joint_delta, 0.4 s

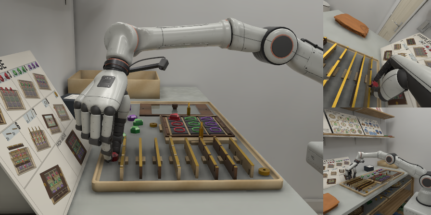R joints -4 59 35 11 85 -99, 824 182 38, 1 1 -100, 34 94 2, 10, tips 22 41 178, 22 84 179, 9 62 105, -14 57 94, -30 55 85. Torso joints 373. Base. Camera 765 954 332, -7 -97 -23, -100 7 2

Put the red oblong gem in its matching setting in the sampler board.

R500501500503499499490t500508498i500495498m500499495r500500496l501500496
